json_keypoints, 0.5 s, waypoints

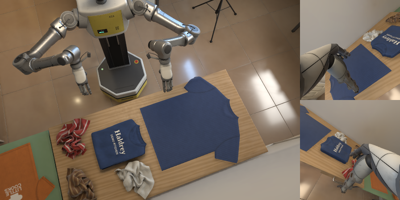R 512 -208 1173, 0 0 -100, 100 0 0, 104, tips 9 -10 133, 25 112 135, 7 113 135, -11 113 131. L 623 260 1206, 0 0 -100, -100 0 0, 104, tips 9 10 133, 25 -112 135, 6 -113 135, -11 -113 131. Base. Camera 1146 39 2459, -32 8 -94, 24 97 0
{"right": {"points": [511.8, -207.8, 1293.2, 449.7, -207.8, 1173.4, 573.4, -207.8, 1173.1], "thumb": [8.8, -9.9, 133.1], "index": [24.9, 112.2, 134.9], "middle": [6.5, 112.7, 135.3], "ring": [-11.4, 113.1, 131.4]}, "left": {"points": [623.5, 259.7, 1326.2, 561.3, 259.7, 1206.4, 685.0, 259.8, 1206.0], "thumb": [8.8, 9.9, 133.1], "index": [24.9, -112.5, 134.8], "middle": [6.5, -112.6, 135.3], "ring": [-11.4, -113.3, 131.3]}, "base": [0.0, 0.0, 0.000]}

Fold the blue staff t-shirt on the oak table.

{"right": {"points": [511.2, -207.5, 1293.6, 449.2, -207.5, 1173.7, 572.9, -207.4, 1173.5]}, "left": {"points": [622.9, 260.0, 1326.5, 560.8, 259.9, 1206.6, 684.5, 260.0, 1206.4]}, "base": [62.9, 145.0, 0.040]}
